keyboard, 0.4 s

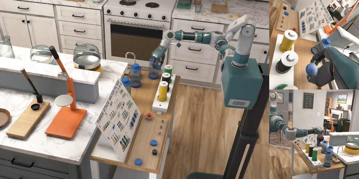R 182 1124 1760, -1 100 0, -72 -1 -69, 33, tips 15 21 124, 24 68 125, 6 69 125, -10 42 56, -22 42 51. Base. Camera 2185, 1 60 80, 100 -2 0

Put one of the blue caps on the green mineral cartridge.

> d61 r10 w32 x15
